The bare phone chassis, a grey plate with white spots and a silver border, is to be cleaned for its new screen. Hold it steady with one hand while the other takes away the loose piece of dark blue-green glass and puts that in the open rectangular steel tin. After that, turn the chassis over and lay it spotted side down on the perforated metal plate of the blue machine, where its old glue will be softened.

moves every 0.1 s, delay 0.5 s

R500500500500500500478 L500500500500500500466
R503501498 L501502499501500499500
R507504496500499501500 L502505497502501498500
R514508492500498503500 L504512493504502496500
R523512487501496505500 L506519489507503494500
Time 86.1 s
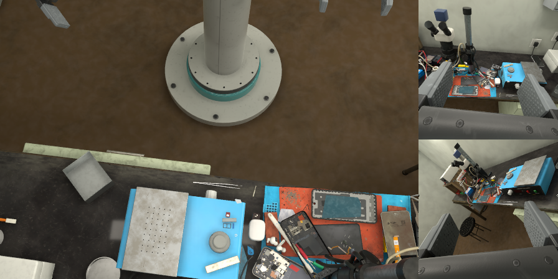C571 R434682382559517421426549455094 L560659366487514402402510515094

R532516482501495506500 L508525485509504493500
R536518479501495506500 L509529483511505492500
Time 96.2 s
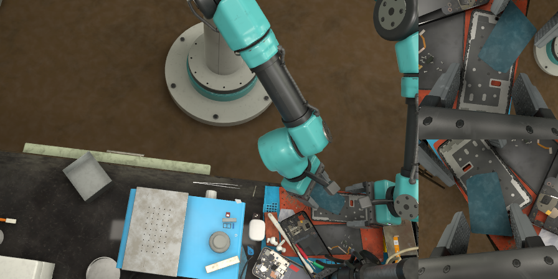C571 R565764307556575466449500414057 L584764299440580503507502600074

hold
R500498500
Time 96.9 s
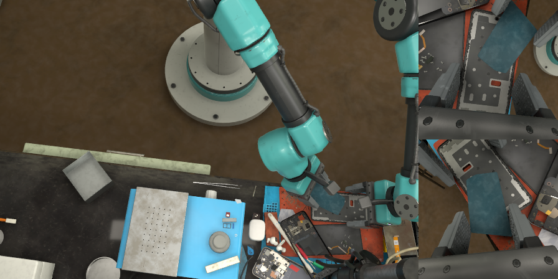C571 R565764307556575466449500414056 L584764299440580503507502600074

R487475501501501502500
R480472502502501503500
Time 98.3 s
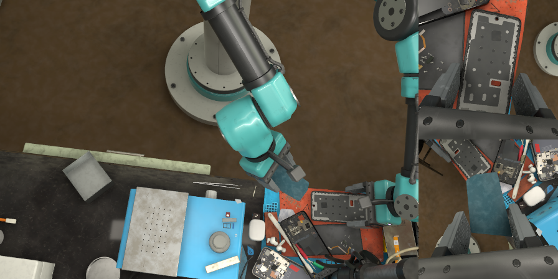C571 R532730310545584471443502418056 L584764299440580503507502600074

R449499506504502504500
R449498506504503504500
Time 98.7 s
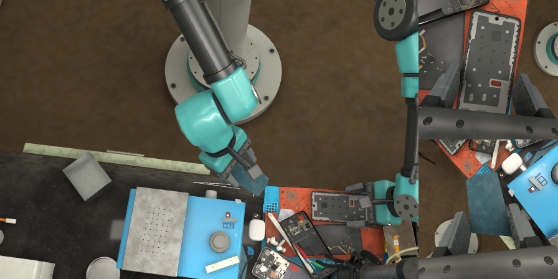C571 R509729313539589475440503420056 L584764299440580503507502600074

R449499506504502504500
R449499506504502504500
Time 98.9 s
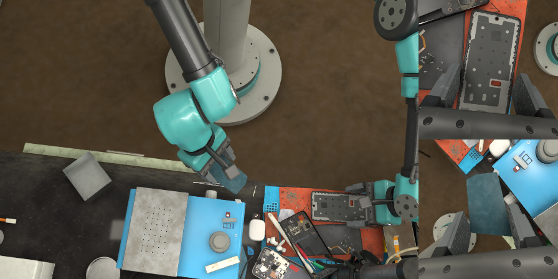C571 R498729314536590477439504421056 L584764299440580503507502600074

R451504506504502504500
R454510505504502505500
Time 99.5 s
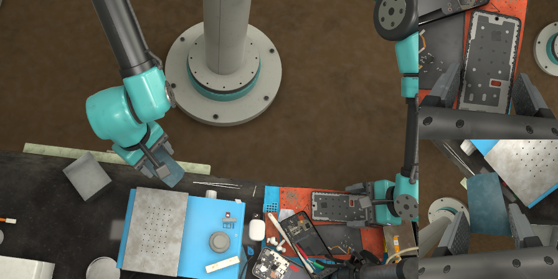C571 R464728318527595483434505425056 L584764299440580503507502600074

R480518503502501503500
R488511502
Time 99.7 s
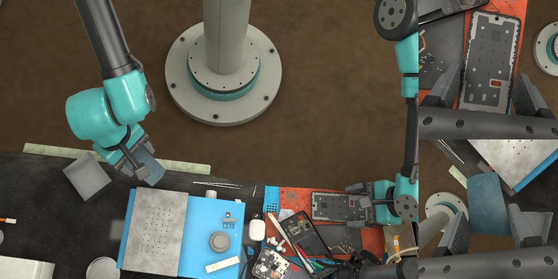C571 R454731319523596486433505426056 L584764299440580503507502600074

R495505501
R498502500
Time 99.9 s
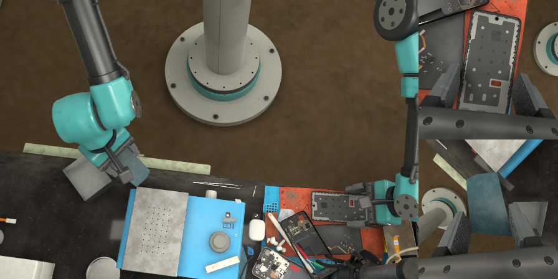C571 R445737320520597488431505428056 L584764299440580503507502600074

hold
hold
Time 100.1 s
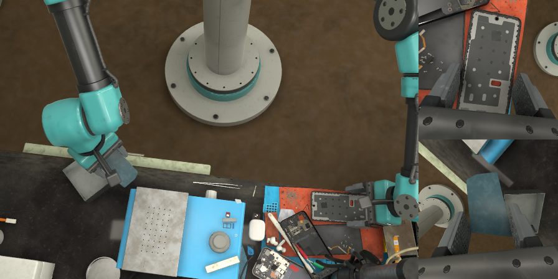C571 R439742320518598489431505428056 L584764299440580503507502600074

hold
hold
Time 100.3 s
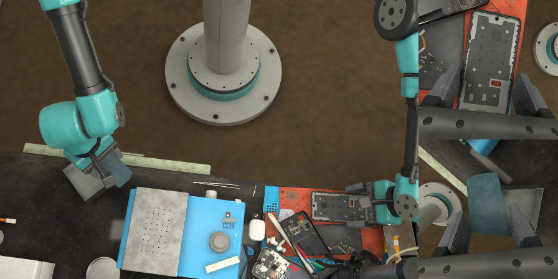C571 R437744321517598490430505429056 L584764299440580503507502600074

hold
hold
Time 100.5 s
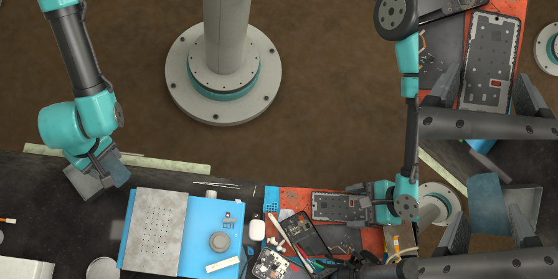C571 R437744321517598490430505428056 L583764299440580503507502600074

hold
hold
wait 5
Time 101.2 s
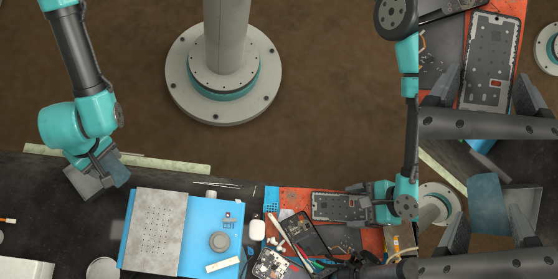C571 R437744321517598490430505428056 L583764299440580503507502600074

hold
hold
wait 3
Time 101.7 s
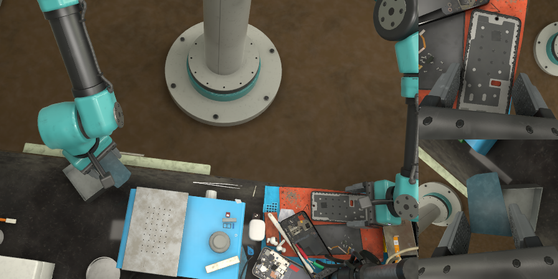C571 R437744321517598490430505428056 L583764299440580503507502600074

hold
hold
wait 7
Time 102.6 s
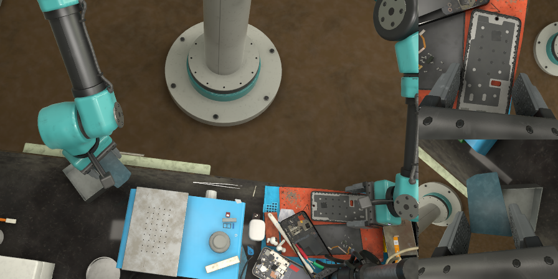C571 R437744321517598490430505428056 L583765299440580503507502600074

hold
hold
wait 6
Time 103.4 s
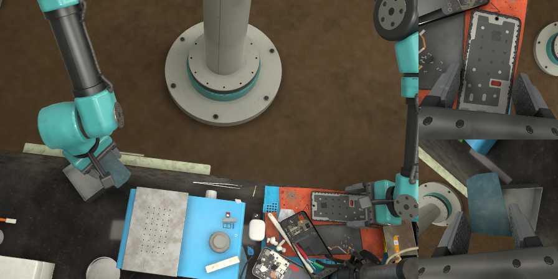C571 R437744321517598490430505428056 L583764299440580503507502600074

hold
hold
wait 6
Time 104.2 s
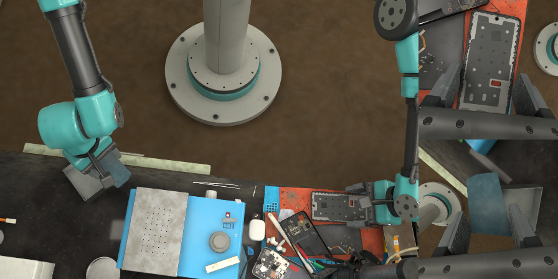C571 R437744321517598490430505428056 L583764299440580503507502600074

hold
hold
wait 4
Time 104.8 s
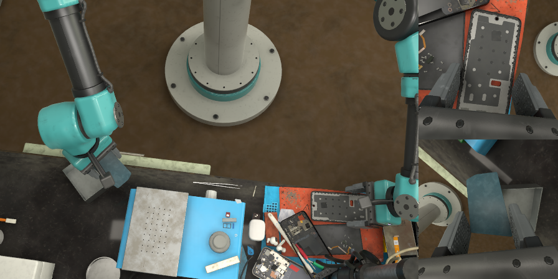C571 R437744321517598490430505428056 L583764299440580503507502600074

hold
R494500500
R488501499
R479503499500500501500
R473504498500499501500
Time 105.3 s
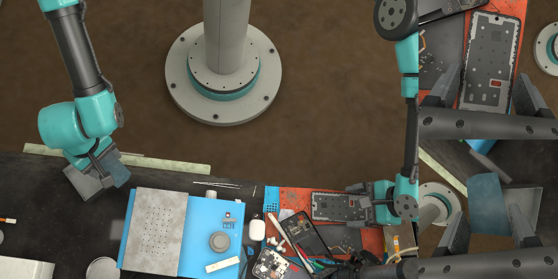C571 R437744321517598490430505428056 L583764299440580503507502600074

R470505499
R473507499500499501500
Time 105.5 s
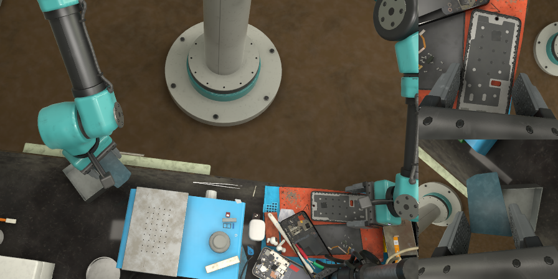C571 R436744321517598490430505428056 L583765299440580503507502600074

R481513499
R491518499
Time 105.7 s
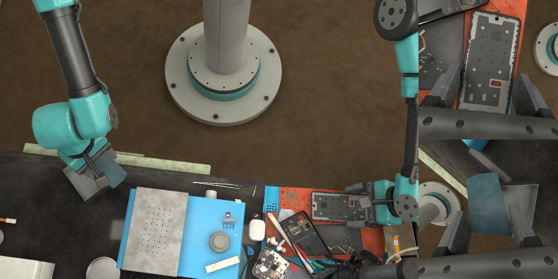C571 R432745320517598490430504428056 L583764299440580503507502600074

R497520499
R500520499
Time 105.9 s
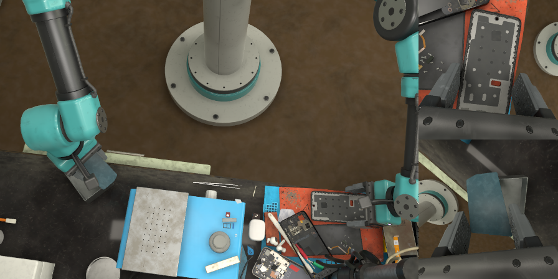C571 R426746320516598490431504428056 L584764299440580503507502600074

R501518499
R501513499
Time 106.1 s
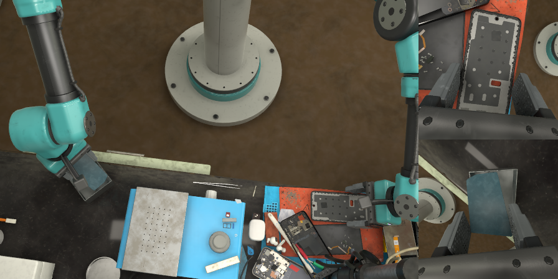C571 R421749320516598490431504427056 L584764299440580503507502600074

R501508500
R500504500500500500512
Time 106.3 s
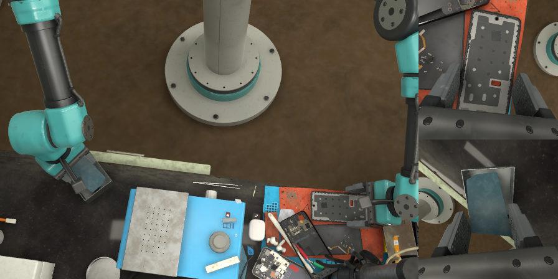C571 R420753319516598490431504427056 L584764299440580503507502600074

R500502500
hold
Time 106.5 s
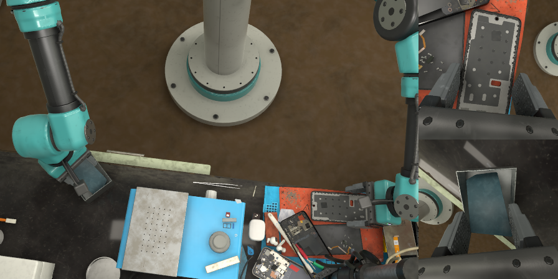C571 R420757319516598490431504427056 L584764299440580503507502600074

R500500500
hold
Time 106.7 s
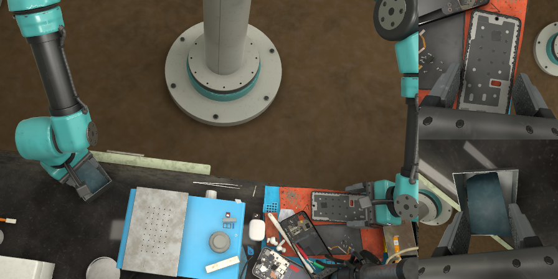C571 R421759319516598490431504427056 L584764299440580503507502600074

hold
hold
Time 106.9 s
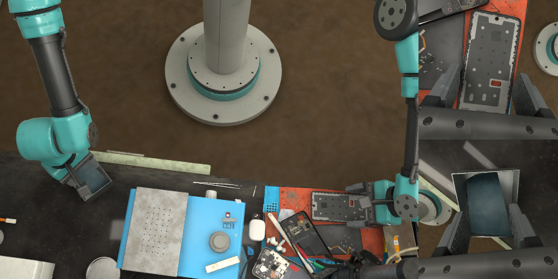C571 R421759319516598490431504427066 L583764299440580503507502600074

hold
hold
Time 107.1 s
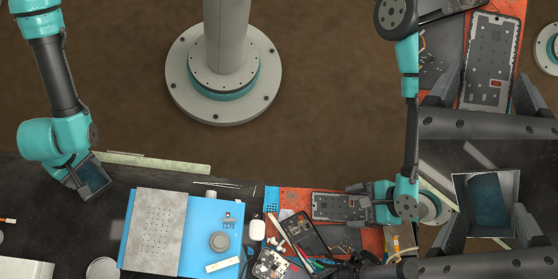C571 R421760319516598490431504427068 L583764299440580503507502600074

hold
hold
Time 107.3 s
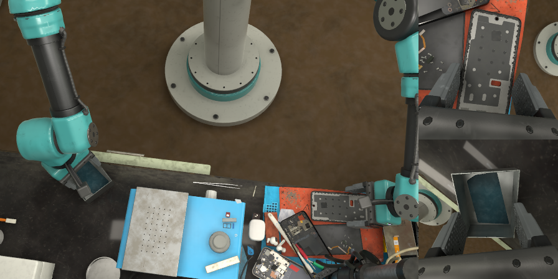C571 R421760319516598490431504427068 L583764299440580503507502600074

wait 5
R500497500500500500522 L500497501500500500490
R500493500 L500493501
R500487500 L500486502
R501482500500500499500 L499481503501500501500
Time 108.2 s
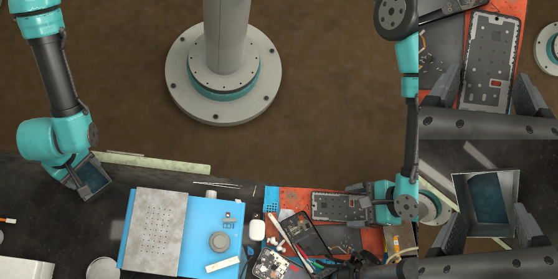C571 R421759319516598490431504427068 L583764299440580503507502600074

R502477500500501498500 L497477504504498503500
R504475499500502497500 L494476505506497505500
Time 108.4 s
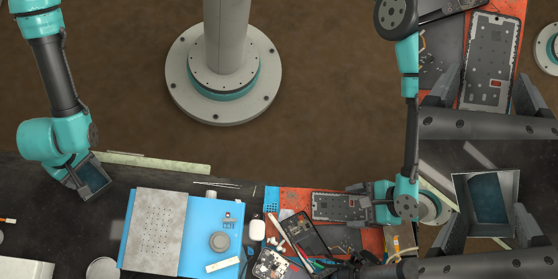C571 R421759319516598490431504427068 L583764299440580503507502600074

R507474498500504494500 L490475506509495507500
R510475497500506491500 L488476507511494509500
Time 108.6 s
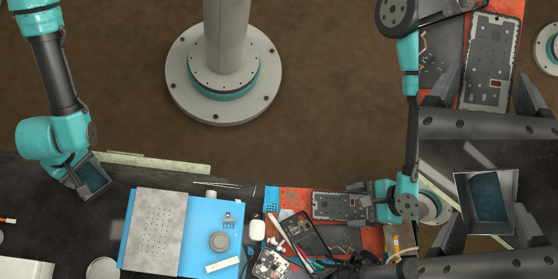C571 R420756319516598490431504428068 L583762299440580503507502600074

R512475497500507490500 L487477508512493510500
R514476497500507489500 L487477507512493510500
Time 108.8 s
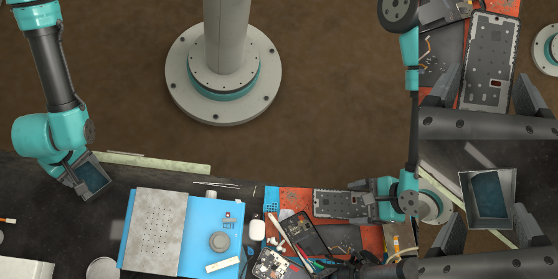C571 R421752319517598490431504428078 L583757300438579504506499600074

R514476496499507489500 L486479506512493510500
R514476496499508488500 L484480506513493511500
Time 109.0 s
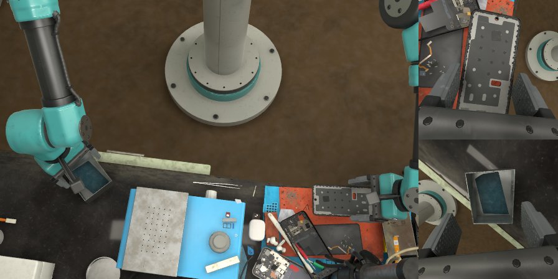C571 R422746319521597489429507430090 L581751301434575507503493600074

R515477496500508488500 L481482505513493511500
R516478495500508488500 L479485503512493510500
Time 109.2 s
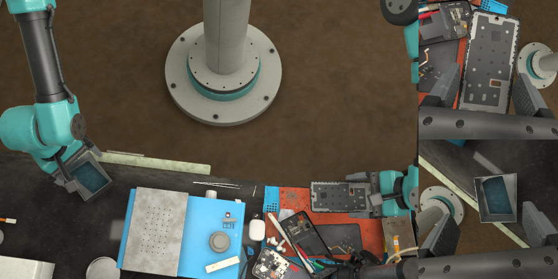C571 R425740318527595488426513434090 L578746303428569509498484599074

R519480495500508488500 L478487503512493510500
R521484494500508489500 L476488502512493511500
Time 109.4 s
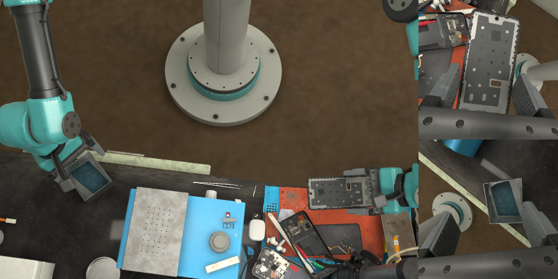C571 R428735317534593486424519438090 L575742305423563511495476597074

R523487494499508489500 L476488502513493511500
R524488494499508488500 L476489502513493510500
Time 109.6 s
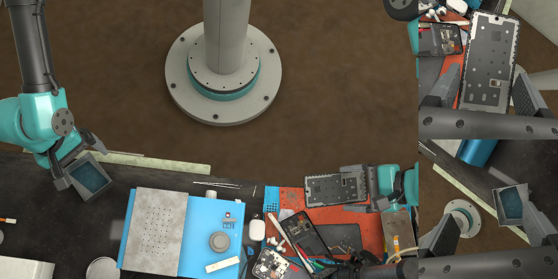C571 R431730317542589484422526443090 L571737306417555513492465593074

R524488494500508488500 L477489501512492510500
R524488493500508489500 L477489501512492510500
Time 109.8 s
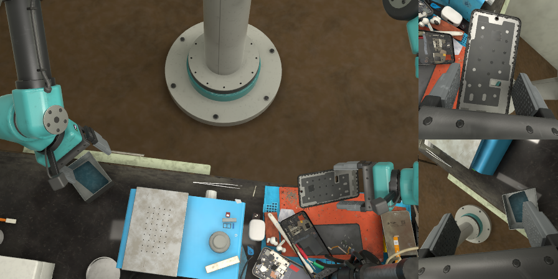C571 R435725316548585481421533448090 L566735306413547513490456589074

R525488493499507489500 L477488501512493510500
R525488493499508488500 L476488501512493511500
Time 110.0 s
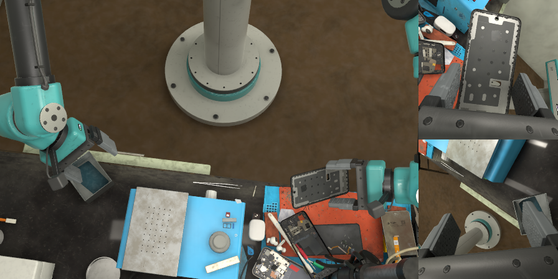C571 R441722314554581477421539452090 L560732307408538512489447584074

R525487493500508488500 L476488501512493511500
R524487493500508488500 L477489501513493510500
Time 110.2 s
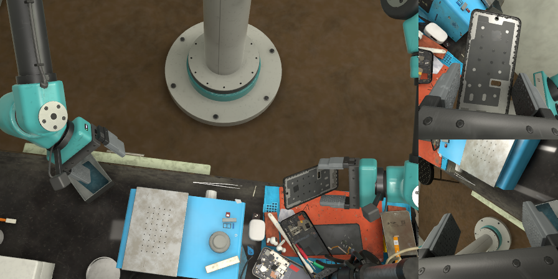C571 R446720313560576474422546457090 L555730307405530510489439578074

R524488493499508488500 L477489501513493510500
R525487493499508488500 L477488501512492511500
